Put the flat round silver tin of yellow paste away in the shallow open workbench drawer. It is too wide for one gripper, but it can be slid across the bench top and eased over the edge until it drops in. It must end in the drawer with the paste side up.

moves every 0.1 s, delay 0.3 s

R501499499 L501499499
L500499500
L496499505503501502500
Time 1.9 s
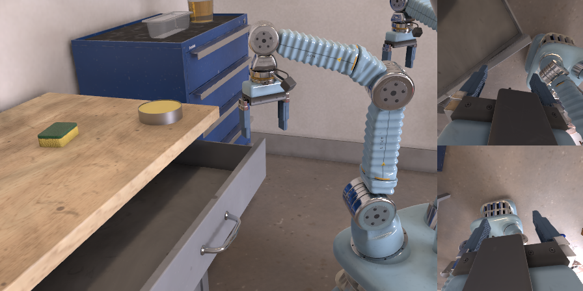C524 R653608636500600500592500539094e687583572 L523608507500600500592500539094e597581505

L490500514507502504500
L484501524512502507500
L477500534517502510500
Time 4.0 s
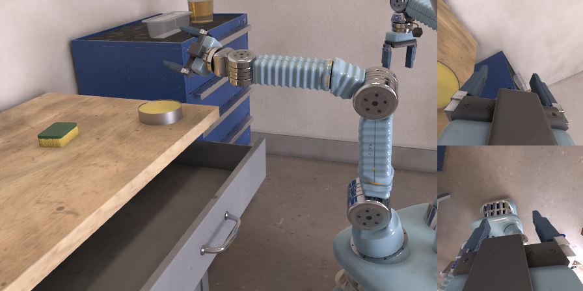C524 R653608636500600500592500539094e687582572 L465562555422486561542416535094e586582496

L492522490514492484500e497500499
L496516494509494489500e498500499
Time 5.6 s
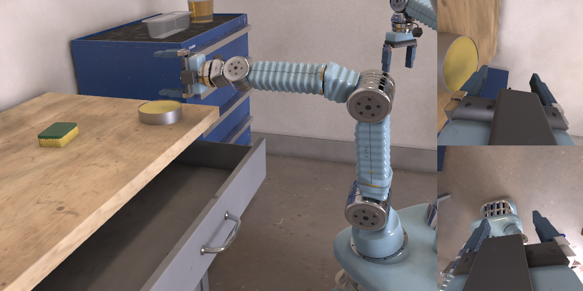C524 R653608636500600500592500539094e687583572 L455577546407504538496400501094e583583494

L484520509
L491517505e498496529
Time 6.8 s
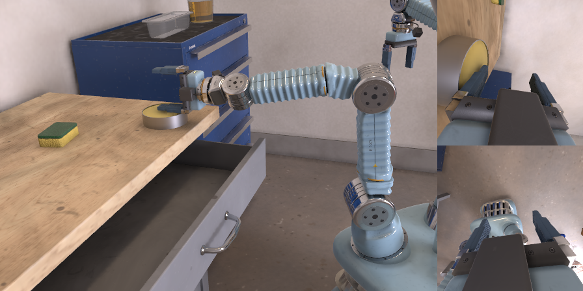C524 R653608636500600500592500539094e687582572 L455586539408503538497400501092e587581503

L514502464
L512500471
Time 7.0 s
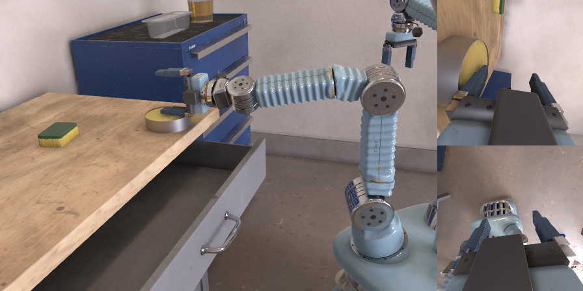C524 R653608636500600500592500539094e687582572 L458586532408503538497400501092e590581499

L512493478
L515486485
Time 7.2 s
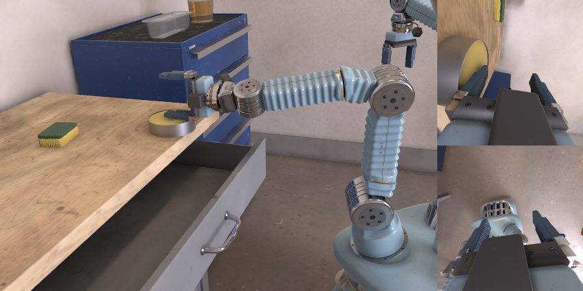C524 R653608636500600500592500539094e687582572 L461586525408503538497400501092e594581497

L522486488
L529492488
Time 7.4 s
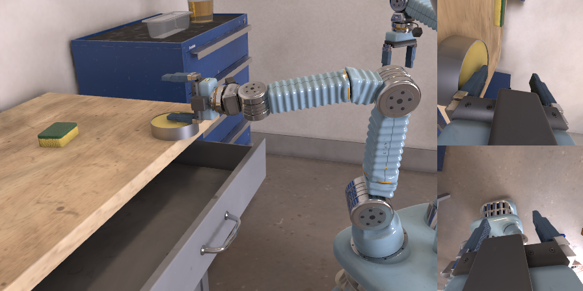C524 R653608636500600500592500539094e687582572 L463586520408503538497400501093e597582496

L534497486
L534498486
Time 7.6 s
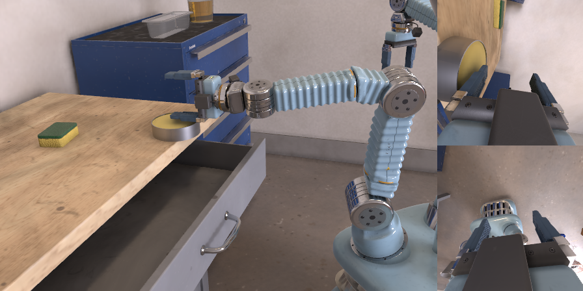C524 R653608636500600500592500539094e687582572 L465584518407504538497400501094e599582496

L532498487
L527498489
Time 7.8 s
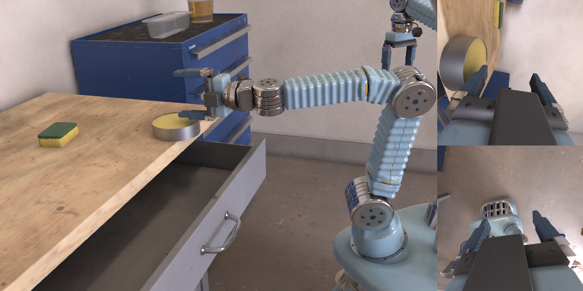C524 R653608636500600500592500539094e687582572 L472583515407504538497400501094e605582496

L517498493e514503506
Le505501505
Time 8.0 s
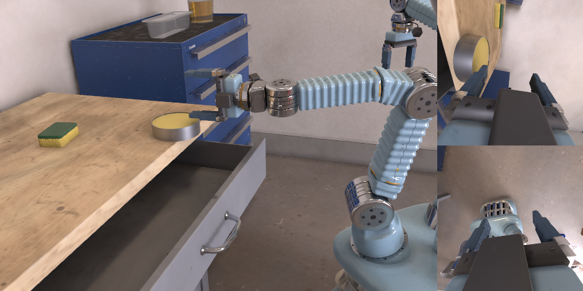C524 R653608636500600500592500539094e687582572 L477582513407503537497400501094e612583496

hold
hold
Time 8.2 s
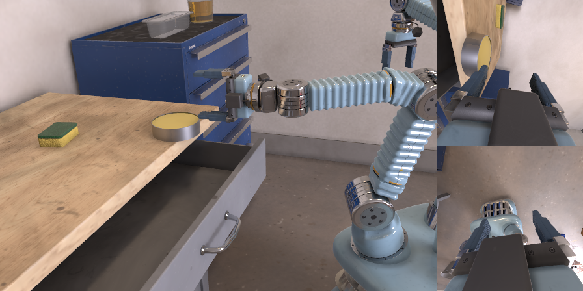C524 R653608636500600500592500539094e687582572 L483582511407503538497400501094e617585497

hold
hold
